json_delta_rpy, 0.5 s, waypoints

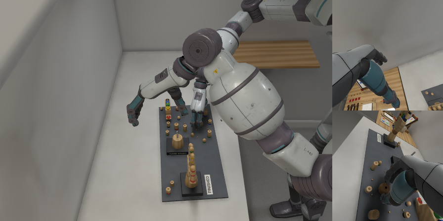R 583 -245 48, 1 1 -100, 50 86 1, 47, tips 21 24 153, 34 92 155, 9 91 154. L 804 205 570, 0 0 -100, -100 0 0, 119, tips 22 14 152, 30 -130 154, 6 -130 154. Base. Camera 841 861 1215, -6 -72 -69, -99 14 -5

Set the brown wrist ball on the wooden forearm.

{"right": {"position": {"x": 0.8, "y": -0.1, "z": -19.1}, "rotation": {"roll": 0.0, "pitch": -0.1, "yaw": 0.0}, "grip": 0.24, "thumb": {"thumb_x": 0.2, "thumb_y": 7.7, "thumb_z": 0.0}, "index": {"index_x": 0.0, "index_y": -12.0, "index_z": 0.0}, "middle": {"middle_x": 0.0, "middle_y": -10.0, "middle_z": 0.0}}, "left": {"position": {"x": 0.1, "y": -0.2, "z": 0.5}}, "base": {"forward": -0.1, "left": 0.0, "turn_left": 0.0}}
